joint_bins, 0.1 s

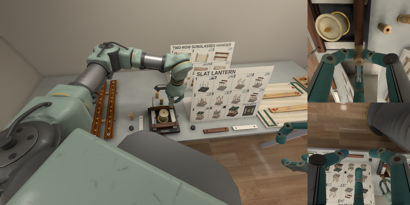R joints 106 63 -76 140 -109 128 122, 297 -267 1117, 0 0 -100, -7 100 0, 48, tips 0 -32 147, 28 16 147, -28 16 147. L joints 81 27 -91 103 -132 106 103, 474 89 917, 0 0 -100, 50 87 0, 16, tips 0 17 146, 14 -7 146, -14 -8 146. Torso joints 399. Base. Head 24 54. Camera 92 29 1425, 53 24 -81, 41 -91 0

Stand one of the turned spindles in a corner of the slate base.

128 128 128 128 128 128 128 86 128 128 128 128 128 128 128 128 128 130 129 128 129 129 129 127 5 128 133 130 134 124 131 121 125 131 128 128 128 128 128 128
